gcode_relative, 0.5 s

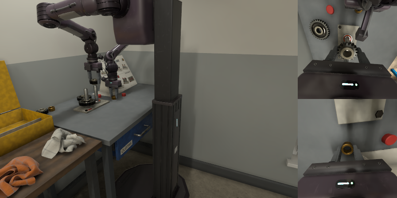R 354 -135 821, 0 0 -100, 100 -1 0, 37. L 393 3 959, 0 0 -100, -100 0 0, 60. Base. Camera -457 893 1237, 43 -84 -32, -89 -45 -1

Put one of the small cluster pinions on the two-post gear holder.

T1 G91 G1 X0.0 Y0.0 Z0.0 A0.0 B0.0 C0.0 S27.1
T2 G91 G1 X-0.2 Y0.1 Z-11.3 A-0.2 B0.1 C0.3 S50.3
